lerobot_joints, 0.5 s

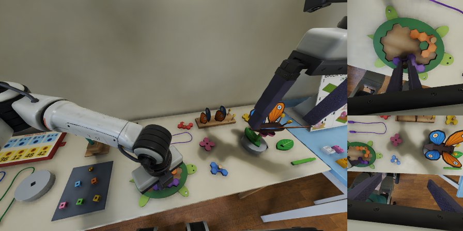R joints 144 63 -106 120 -53 105 -121, 309 -270 310, 0 0 -100, 0 -100 0, 128. L joints 91 16 -101 124 -96 80 140, 278 21 42, 0 0 -100, 53 -85 0, 13. Torso joints 287. Base. Camera 152 -7 500, 71 -6 -70, -8 -100 0
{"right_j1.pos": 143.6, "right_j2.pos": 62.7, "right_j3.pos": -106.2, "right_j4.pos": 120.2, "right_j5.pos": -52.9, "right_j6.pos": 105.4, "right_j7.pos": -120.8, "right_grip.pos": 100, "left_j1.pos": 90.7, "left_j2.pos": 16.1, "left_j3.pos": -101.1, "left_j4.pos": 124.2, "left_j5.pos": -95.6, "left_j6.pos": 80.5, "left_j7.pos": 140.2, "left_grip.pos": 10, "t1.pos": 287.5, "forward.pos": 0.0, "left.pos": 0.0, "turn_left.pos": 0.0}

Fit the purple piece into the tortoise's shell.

{"right_j1.pos": 143.6, "right_j2.pos": 62.6, "right_j3.pos": -106.2, "right_j4.pos": 120.2, "right_j5.pos": -52.9, "right_j6.pos": 105.4, "right_j7.pos": -120.8, "right_grip.pos": 100, "left_j1.pos": 89.9, "left_j2.pos": 16.2, "left_j3.pos": -101.9, "left_j4.pos": 123.9, "left_j5.pos": -96.8, "left_j6.pos": 80.0, "left_j7.pos": 140.1, "left_grip.pos": 0, "t1.pos": 287.5, "forward.pos": -0.1, "left.pos": 0.0, "turn_left.pos": 0.0}
